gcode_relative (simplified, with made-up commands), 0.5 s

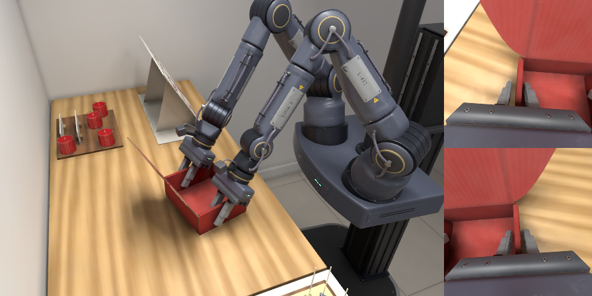R 582 -26 37, 52 20 -83, 36 -93 0, 26. L 522 145 37, 53 20 -82, 35 -94 0, 26. Base. Camera 669 789 726, -20 -79 -58, -97 24 0

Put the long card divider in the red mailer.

T1 G91 G1 X-0.6 Y-0.5 Z6.4
T2 G91 G1 X-0.4 Y-0.3 Z6.1
